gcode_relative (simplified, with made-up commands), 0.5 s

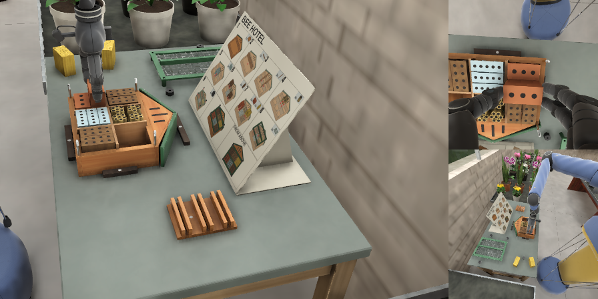R 526 -300 115, 0 0 -100, 16 99 0, 67, tips 0 -46 176, 15 44 175, -15 44 175. Base. Camera 281 -1409 754, 40 69 -60, 89 -45 7

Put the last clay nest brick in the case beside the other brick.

G91 G1 X-0.2 Y0.6 Z-12.0 A0.0 B0.0 C0.0 S52.4
